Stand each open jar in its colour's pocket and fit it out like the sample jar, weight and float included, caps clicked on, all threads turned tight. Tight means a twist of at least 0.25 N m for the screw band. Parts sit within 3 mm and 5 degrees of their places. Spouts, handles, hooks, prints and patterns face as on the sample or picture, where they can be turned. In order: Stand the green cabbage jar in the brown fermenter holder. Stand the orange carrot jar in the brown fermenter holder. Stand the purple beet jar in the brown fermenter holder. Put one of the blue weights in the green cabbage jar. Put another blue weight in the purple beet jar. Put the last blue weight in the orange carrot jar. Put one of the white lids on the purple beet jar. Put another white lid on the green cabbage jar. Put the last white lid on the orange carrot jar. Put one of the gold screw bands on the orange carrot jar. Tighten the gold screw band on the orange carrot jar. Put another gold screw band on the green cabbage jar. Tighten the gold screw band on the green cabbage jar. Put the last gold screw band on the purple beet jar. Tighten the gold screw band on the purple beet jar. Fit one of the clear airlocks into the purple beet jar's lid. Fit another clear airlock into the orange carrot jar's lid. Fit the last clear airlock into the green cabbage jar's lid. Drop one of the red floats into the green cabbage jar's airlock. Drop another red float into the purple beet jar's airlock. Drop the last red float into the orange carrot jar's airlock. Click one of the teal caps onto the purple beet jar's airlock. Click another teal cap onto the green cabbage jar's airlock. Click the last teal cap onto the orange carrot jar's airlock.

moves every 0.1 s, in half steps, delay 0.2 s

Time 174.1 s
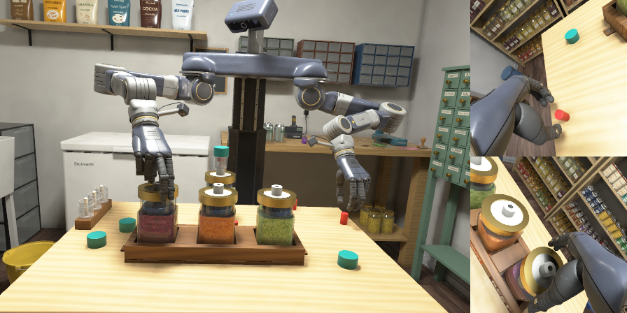C511 R463552421499600500568501426096t515488623i524606624m506607625r490540566l478539560e405498506 L590574474499600500471499596041t515481624i523426626m506425625r490460566l479461559e646513547

R501502504500424500500
R502498502500440500500
R500498502498464500500
hold
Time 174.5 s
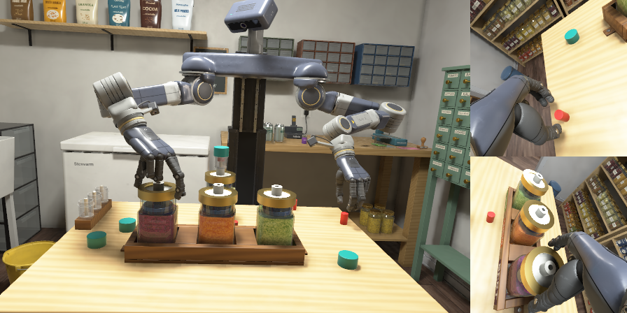C511 R464552421500600500595500469096t515488623i524606624m506607625r490540566l478539560e412509499 L590574474499600501471499596041t515481624i523426626m506425625r490460566l479461559e646513547

R499498504500498502500
R500498502
hold
hold
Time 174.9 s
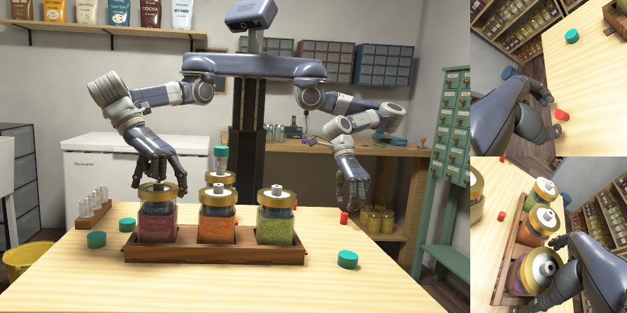C511 R463552421500600499596500471096t515488623i524606624m506607625r490540566l478539560e413509498 L590574474499600500471499596041t515481624i523426626m506425625r490460566l479461559e646513547

hold
hold
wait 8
R500500502500506500500t500510502i500491502m500495500
R500502502500510500500
